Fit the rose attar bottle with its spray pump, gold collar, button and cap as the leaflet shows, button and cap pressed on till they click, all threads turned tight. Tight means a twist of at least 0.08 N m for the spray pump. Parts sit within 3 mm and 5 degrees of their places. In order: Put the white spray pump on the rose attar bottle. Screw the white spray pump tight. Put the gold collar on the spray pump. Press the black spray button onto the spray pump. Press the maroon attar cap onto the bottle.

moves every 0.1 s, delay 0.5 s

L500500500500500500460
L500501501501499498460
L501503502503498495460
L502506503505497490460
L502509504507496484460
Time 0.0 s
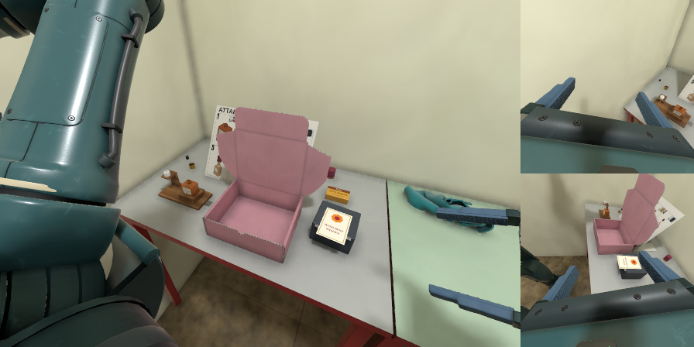C537 R565571297431544557543461581110e603600212 L376531332455533583587537533110e463493323 E534536

L503512506510494478465
L504514508513492473500
L505517510515491468500e497486487
L507522511514489465500e496486486
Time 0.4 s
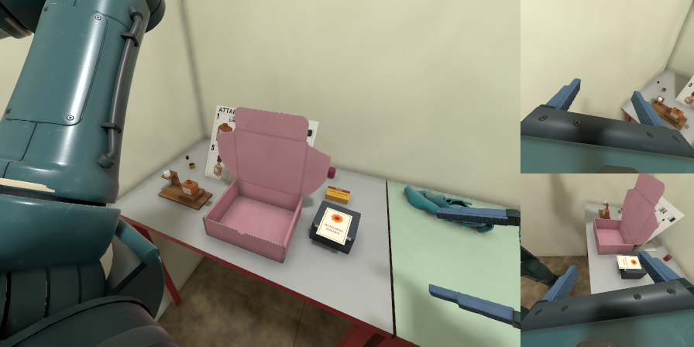C537 R565571297431544557543461581110e603600212 L376532333455533583589529537083e463492322 E534536

L508524511513488464500e497488488
L509523511512487464500e496489488
L510524510511486464500e496490488
L511525509509486463500e495490488
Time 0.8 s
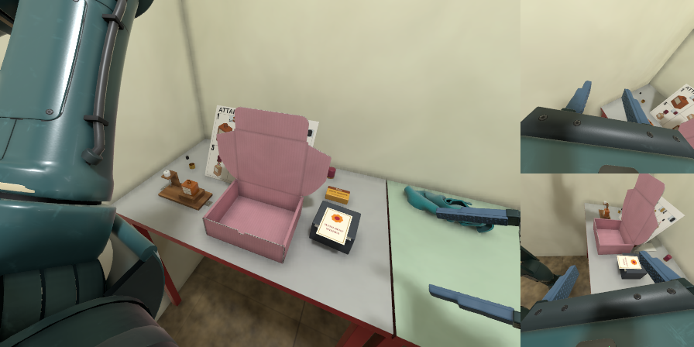C537 R565571297431544557543461581110e603600212 L378538336459535584586484548048e462487318 E534536

L512525509508485463500e495491488
L513526509506483464500e496492489
L514528509504481465500e498493490
L516529508503480465500e499495493
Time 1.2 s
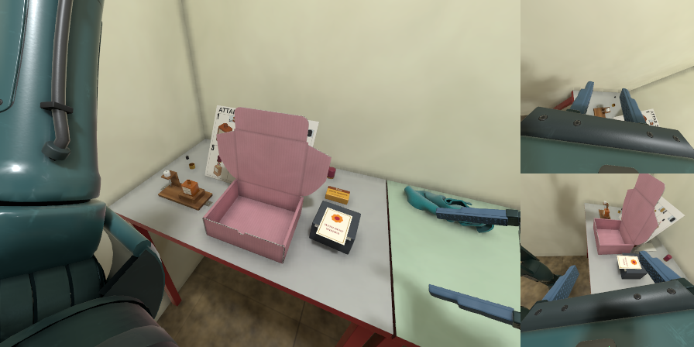C537 R565571297431544557543461581110e603600212 L382549341463541584552435555048e460482313 E534536

L518530508501479466500e505502502
L520532507499477467500e505502502
L522534507496476468500e500498497
L525536506493475469500e501500501
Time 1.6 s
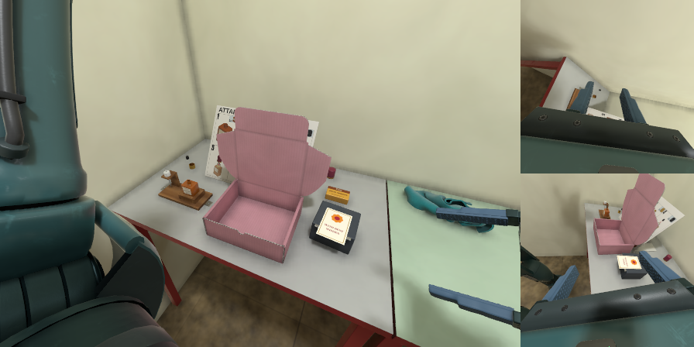C537 R565571297431544557543461581110e603600212 L388561345467552579495416553048e458479308 E534536

L527538505490475473500
L529539504487476477500
L526533502487482483500e483499497
L518522500489489490500e484500498
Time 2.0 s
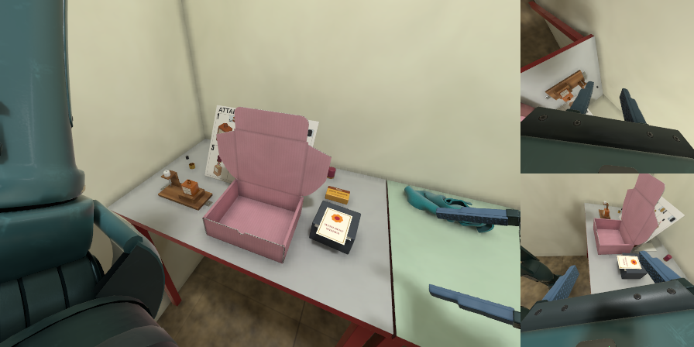C537 R565571297431544557543461581110e603600212 L396575348472569567438434542048e459479307 E534536

L514517499490492493500e476498495
L511513501492493494500e475499496
L509510503494495496500
L508509500495496497500
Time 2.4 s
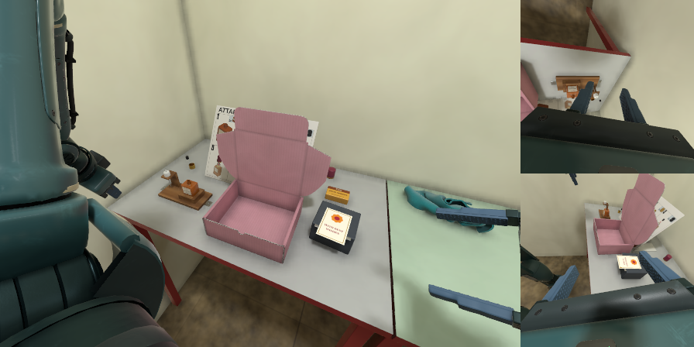C537 R565571297431544557543461581110e603600212 L408591350479587544409466524048e455479308 E534536

L506506498496498498500
hold
hold
hold
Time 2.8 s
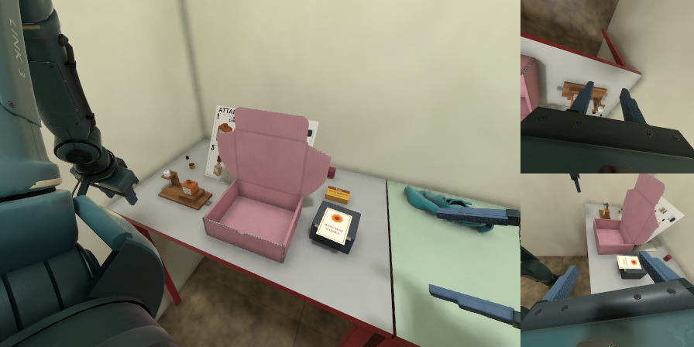C537 R565571297431544558543461581110e603600212 L414597350483593531405476518048e451480309 E534536

hold
B499503497
B497508493
B495513488
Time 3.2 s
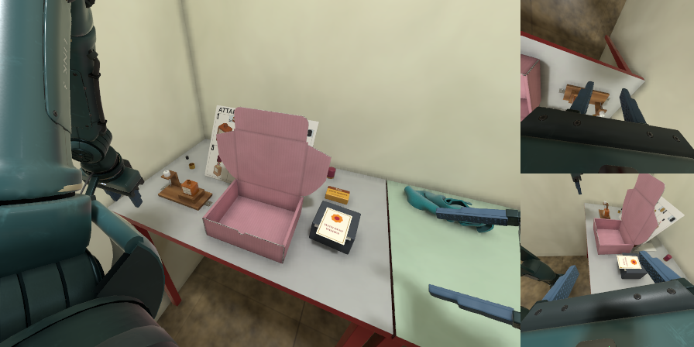C537 R565571297431544557543461581110e603600212 L415599350484595528404478517048e456482312 E534536

B494517484
B493520480
B491524477
B490528473
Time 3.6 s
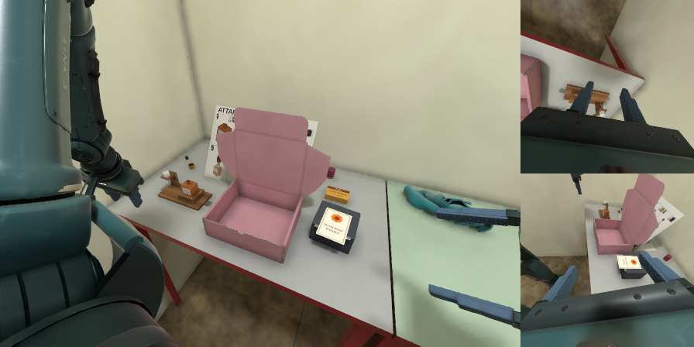C537 R565571297431544557543461581110e602600212 L415599350484595528404478517048e455482312 E534536

B489531470
B489533468
B488535467
B487537466
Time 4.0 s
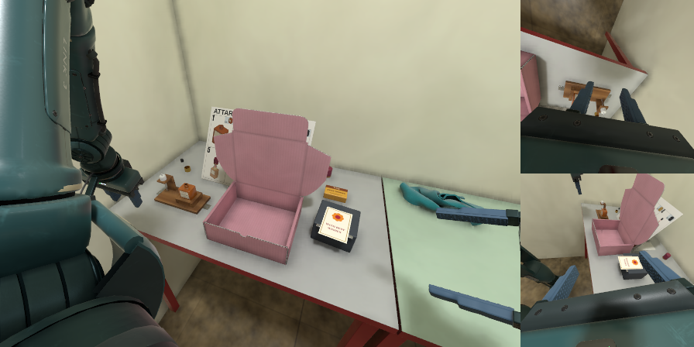C537 R565571297431544557543461581110e602600212 L415599350484595528404478517048e455482312 E534536

B487537465
B488537465
B488536465
B488535466
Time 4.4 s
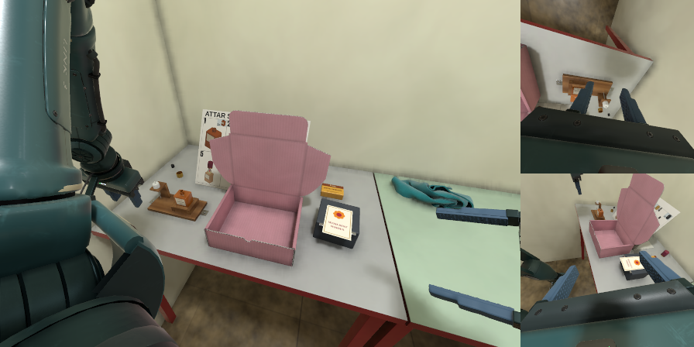C537 R565571297431544558543461581110e603600212 L415599350484595528404478517048e456482312 E534536

B488534468
B489532470
B490529473
B491525476
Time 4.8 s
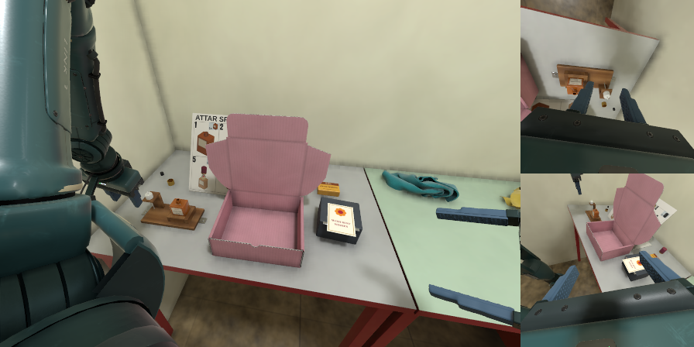C537 R565571297431544558543461581110e603600212 L415599350484595528404478517048e456482312 E534536

B492521479
B494517483
B495513487
B497509491
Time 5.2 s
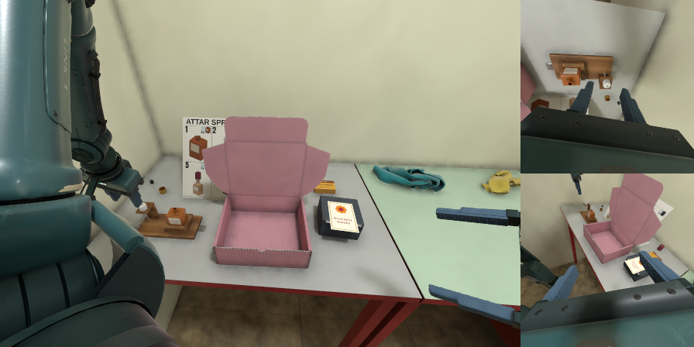C537 R565571297431544558543461581110e603600212 L415599350484595528404478517048e456482312 E535536

hold
hold
hold
hold
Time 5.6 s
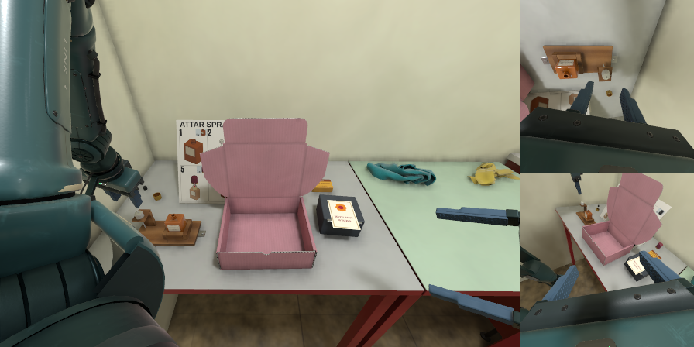C537 R565571297431544558543461581110e603600212 L415599350484595528404478517048e456482312 E535536

hold
L499502501498503500500
L499505502496506499500
L498509504494511498500
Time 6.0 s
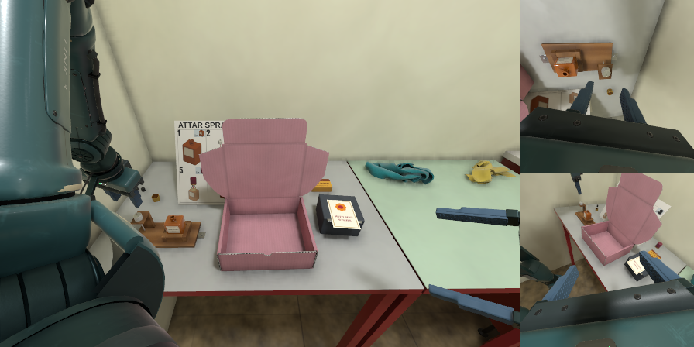C537 R565571297431544557543461581110e603600212 L415599350484595528404478517048e456482312 E534536

L497512505491515497500
L496515506488519497500
L496517506486521497500
L496516506488520497500
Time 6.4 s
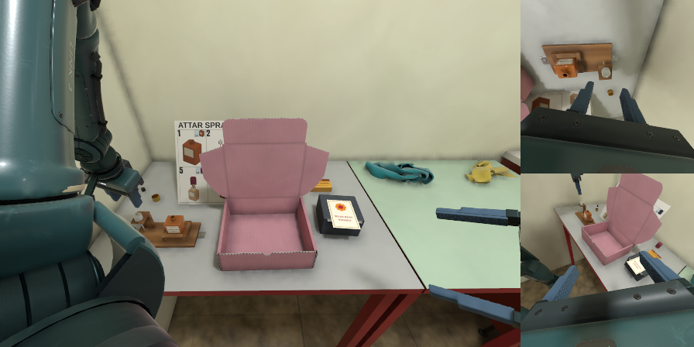C537 R565571297431544557543461581110e603600212 L414600350485596526405480522048e457484315 E534536

L496513505490516497500
L497508503493511498500
L499505502496507499500
L500502501498504500500
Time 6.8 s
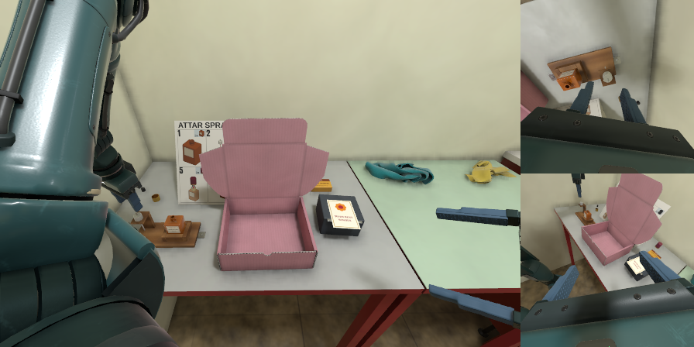C537 R565571297431544558543461581110e603600212 L413606353495599511414490550048e459494324 E534536

hold
hold
hold
hold
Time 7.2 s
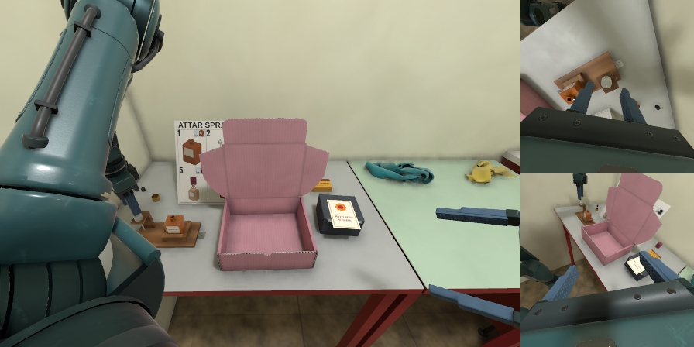C537 R565571297431544557543461581110e603600212 L412611354500600500424500565048e458501329 E534536

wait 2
L500508500500500500488
L501515500
L501518501
L500516501
L500514500
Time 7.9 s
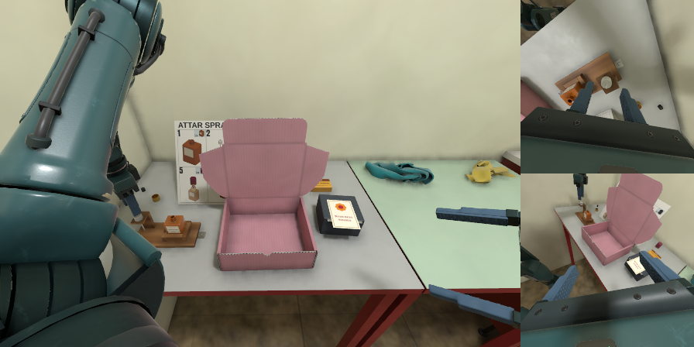C537 R565571297431544557543461581110e603600212 L412611354500600500425500566048e458501330 E534536

L500512500
L500508500
hold
L500500500
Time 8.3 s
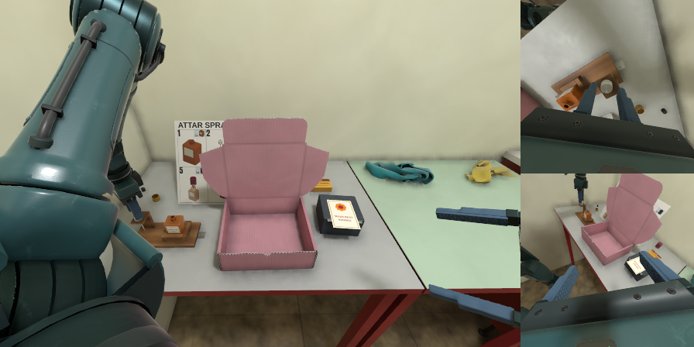C537 R565571297431544557543461581110e603600212 L412618354500600499425500566036e456505332 E534536

L500500500501500500479
hold
hold
hold
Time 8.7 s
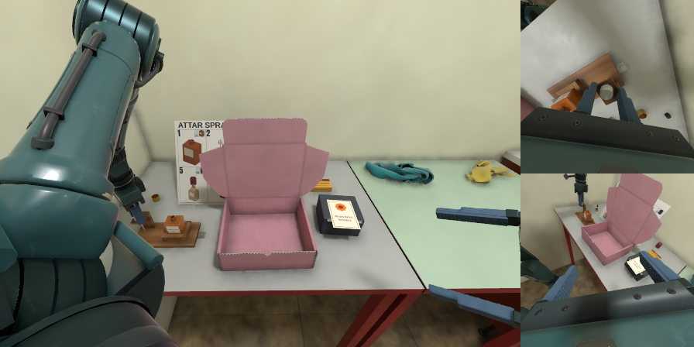C537 R565571297431544557543461581110e603600212 L412621354500600499425500566036e454507333 E534536

hold
hold
L500500500500500500493
hold
hold
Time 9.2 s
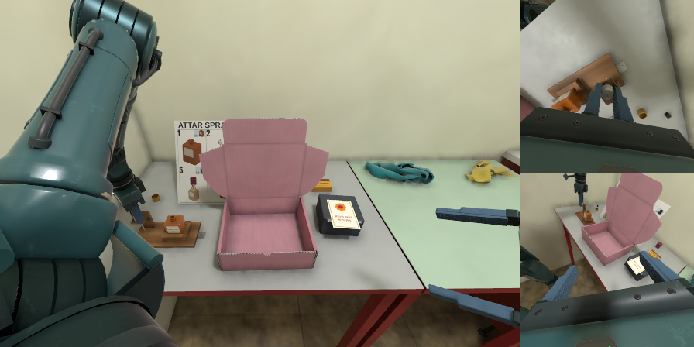C537 R565571297431544557543461581110e603600212 L412621354500600500425500566021e454507333 E534536

L500500500500500500504
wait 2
L500496500500497500500
L500492500500492500500e503496498
L500486500500487500500
L500479500500483499500
L500472500500477499500
L502468500500471500500
L509470500499466500500
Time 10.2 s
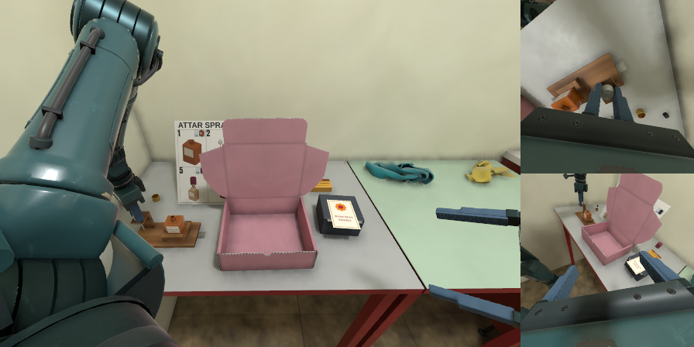C537 R565571297431544557543461581110e603600212 L412619354500600500421500562021e455506332 E534536

L518475500500462499500e533497492
L530486501500461499500e537500491
L539495501500463499500e541505491
L539500500500467499500e538507491
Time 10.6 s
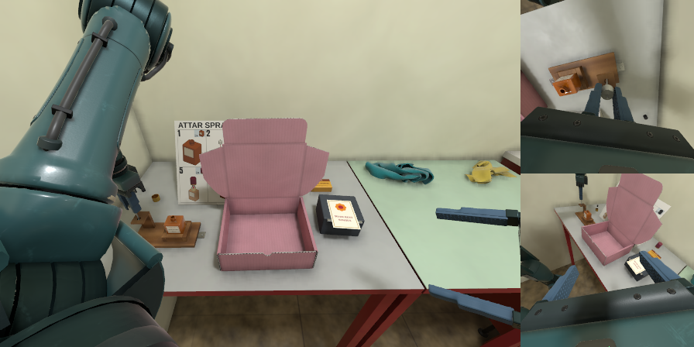C537 R565571297431544557543461581110e603600212 L412608354500600500405500531021e463502330 E534536

L532501500500472499500e531507491
L522502501500478500500e521506493
L515503501500484500500e513505496
L511507500500491499500
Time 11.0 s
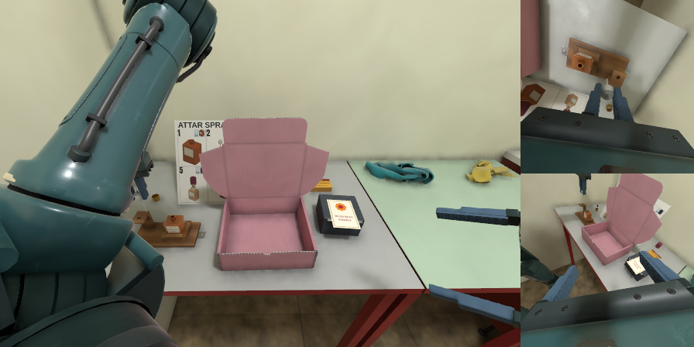C537 R565571297431544557543461581110e603600212 L424600354500600500403500475021e480502326 E534536

L508510500
L504507501500499500500
hold
hold
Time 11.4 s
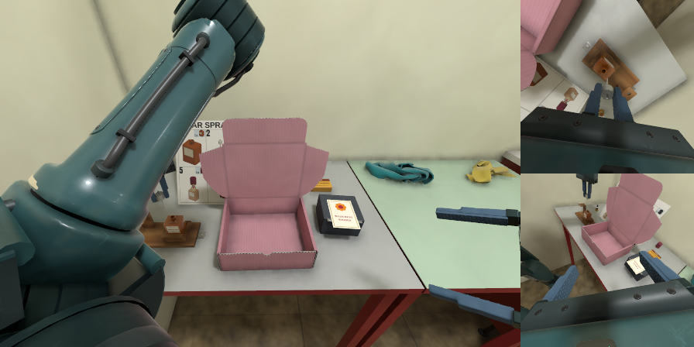C537 R565571297431544557543461581110e603600212 L435601355500600500418500443021e490505323 E534536

hold
hold
hold
hold
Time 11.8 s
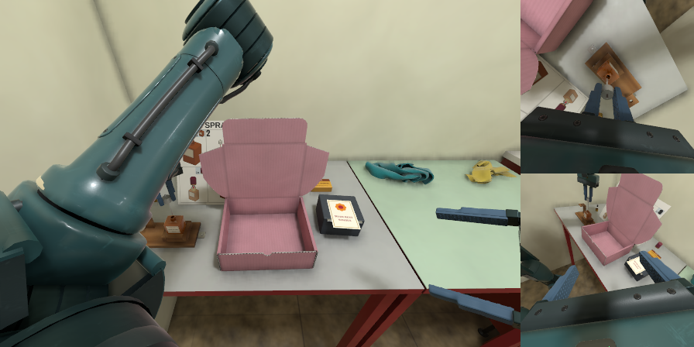C537 R565571297431544557543461581110e603600212 L437604355500600500420500440021e492507324 E534536

L499504498
L499508497
L499515498
L499522500
L500526501
L500526501
L500519500
L500511499
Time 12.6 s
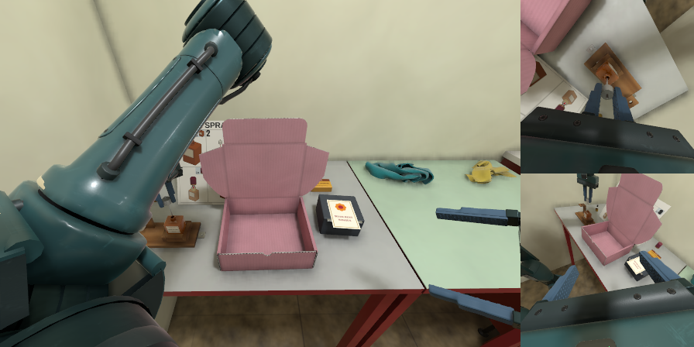C537 R565571297431544557543461581110e603600212 L437607354500600500420500440021e491509325 E534536

L500508500
L500507500
L500505500
hold
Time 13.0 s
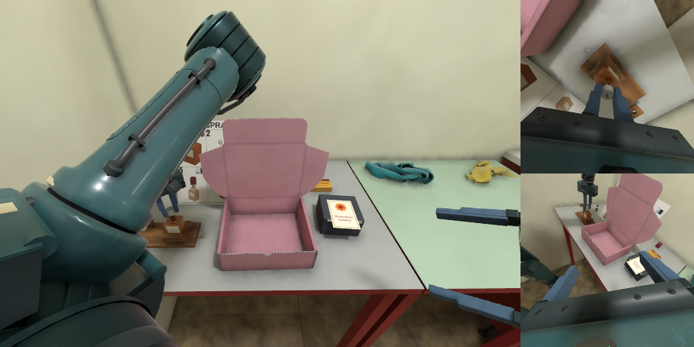C537 R565571297431544557543461581110e603600212 L437618354500600500420500440021e489515329 E534536

hold
L500501500500515500490e495495500
L500501500500531500500
L500501500500543500500
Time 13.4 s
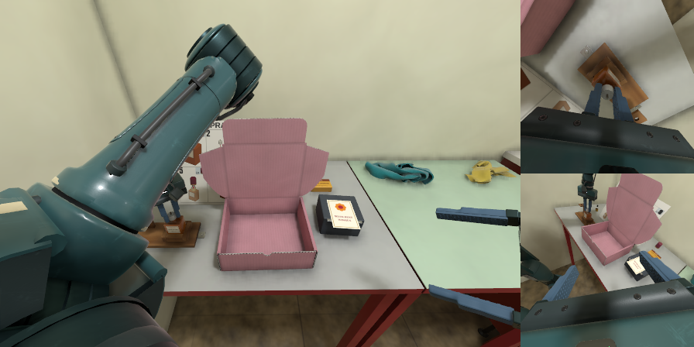C537 R565571297431544557543461581110e603600212 L437621354500600500420500440021e488516330 E534536

L499501500500550500500
L499501500500553500500e486489501
L499501500500554500500
L499501500500554501500
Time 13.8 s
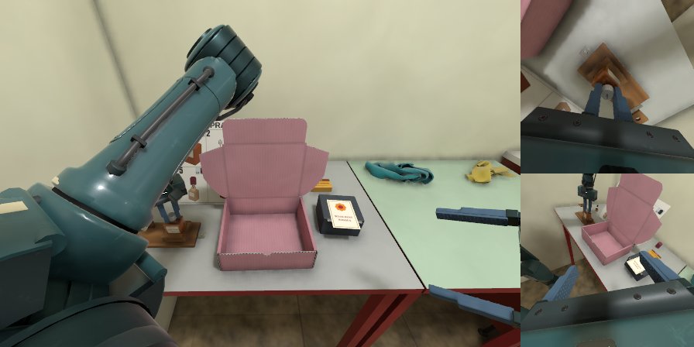C537 R565571297431544557543461581110e603600212 L437621354500600500412500453021e487515330 E534536

L499501500500554501500e484488500
L498501500500553501500
L498501500500553501500
L498501500500553501500
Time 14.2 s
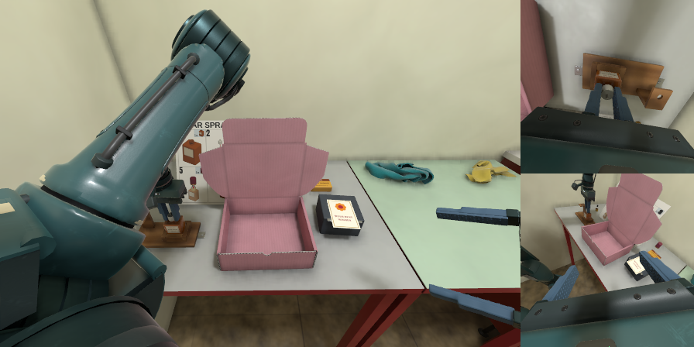C537 R565571297431544557543461581110e603600212 L437621354500600500404500526021e482510330 E534536

L498501500500553501500e477489498
L498501500500554501500
L498501500500554501500
L498501500500553501500
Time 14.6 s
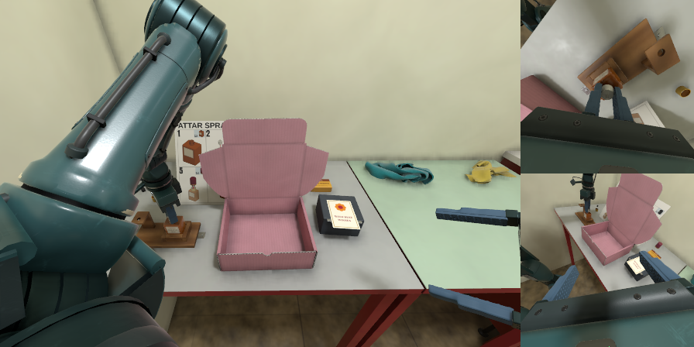C537 R565571297431544557543461581110e603600212 L437621354500600500453500588021e475506330 E534536

L498501500500553501500
L498501500501553501500
L498501500501551501500
L498501500500538501500
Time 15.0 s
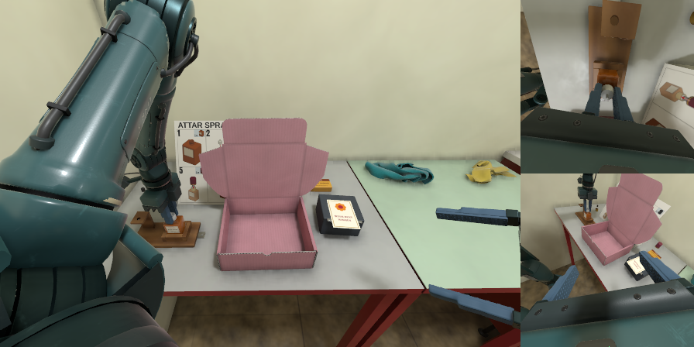C537 R565571297431544557543461581110e603600212 L437621354501600500533500594021e465501329 E534536

L498501501500525501500
L498501500501519501500
L498501500501517501500
L498501500500517501500
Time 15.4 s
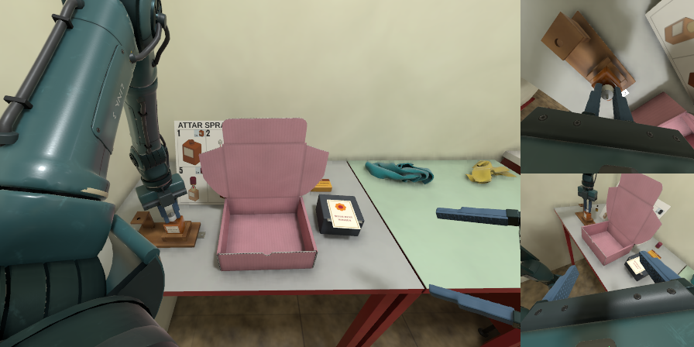C537 R565571297431544557543461581110e603600212 L437621354501600500591499541021e455498328 E534536

L498502501500517501500
L498502501500517501500
L498501500501518501500
L498501500501518501500
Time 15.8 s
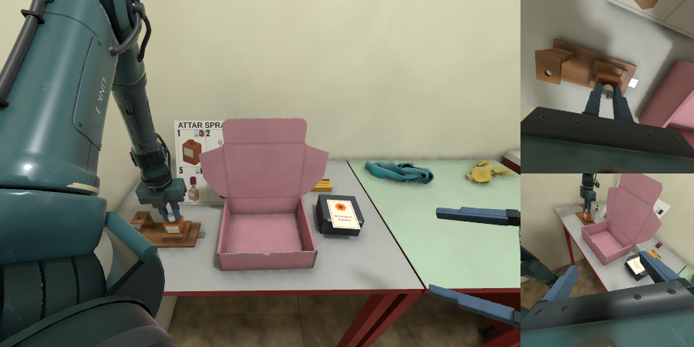C537 R565571297431544557543461581110e603600212 L437621354501600500600499503021e452497327 E534536

L498502500500517501500
L498502500500517501500
L498502500500520501500
L498502500500532501500
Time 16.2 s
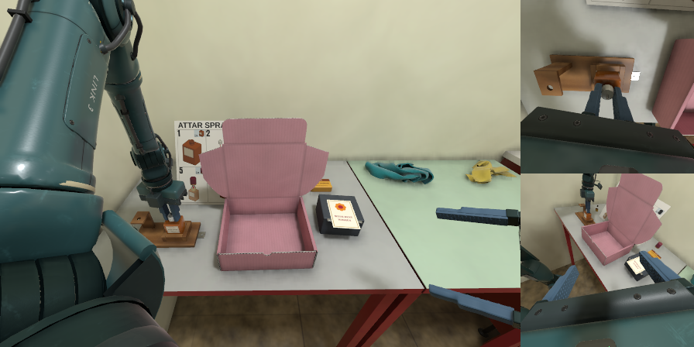C537 R565571297431544558543461581110e603600212 L437621354500600499597499476021e449497327 E534536

L498502500501545501500
L499502500501552501500
L499502500500550501500
L499502500500535500500
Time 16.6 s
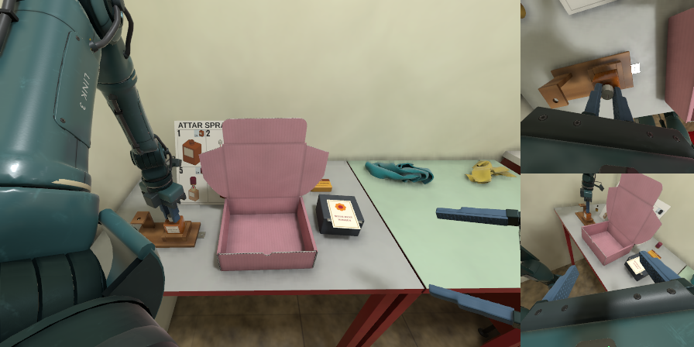C537 R565571297431544557543461581110e603600212 L437621354500600500587500450021e447497326 E534536

L498502500500520500500
L498502500500513501500
L499502500500511500500
L499502500500511500500e501500501
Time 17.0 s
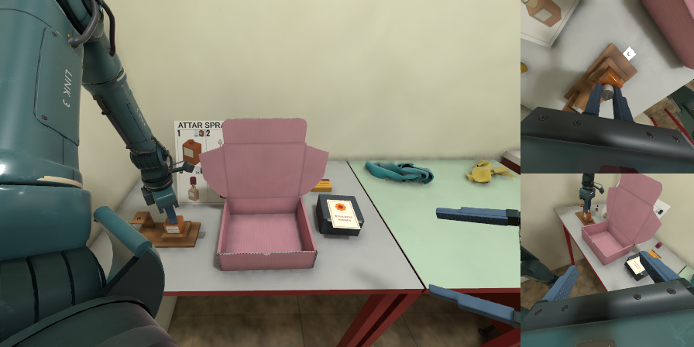C537 R565571297431544557543461581110e603600212 L437621354500600500535500406021e440497325 E534536

L499502499501510500500
L499502499501506500500
L498502500500502500500
hold
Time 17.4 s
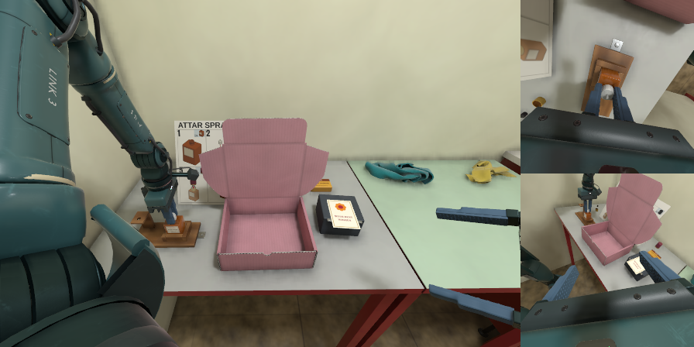C537 R565571297431544557543461581110e603600212 L437621354500600500504500400021e437497324 E534536

hold
L500500500500500500500
hold
hold
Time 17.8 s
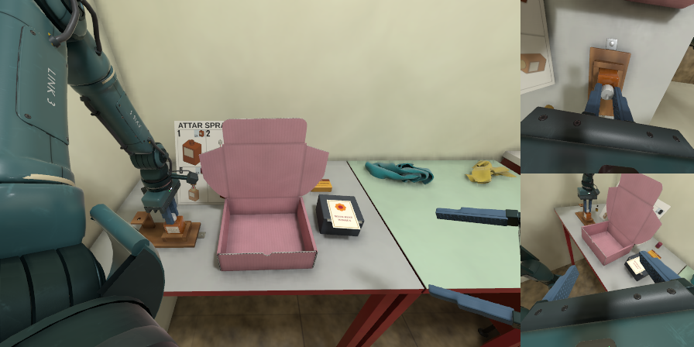C537 R565571297431544558543461581110e603600212 L437621354500600500491500400021e437497324 E534536

hold
L500500500500500500510
L500500500500500500508
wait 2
L499500500500498500500
L499501500500486500500
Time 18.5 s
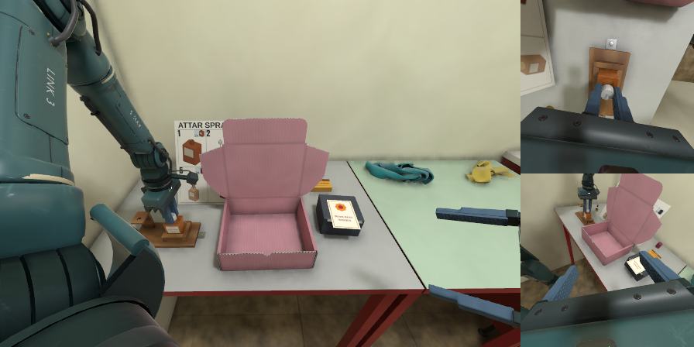C537 R565571297431544557543461581110e603600212 L437621354501600500491500400021e437497324 E534536

L499501500500471500500
L500501500500458500500
L500500500500449500500
L500500500500445500500
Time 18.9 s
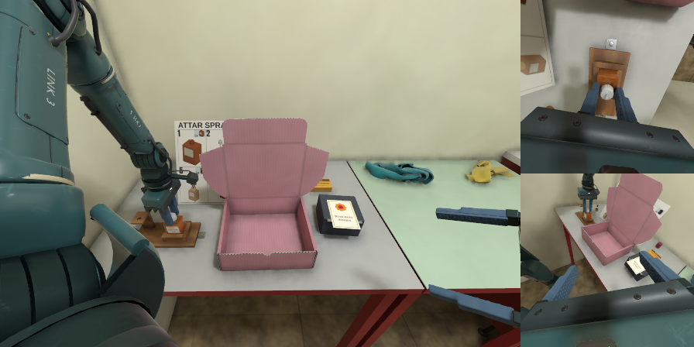C537 R565571297431544557543461581110e603600212 L437621354501600500491500400029e437497324 E534536

L500500500500444500500
L500500500500444500500
L500500500501444500500
L500500500501444499500
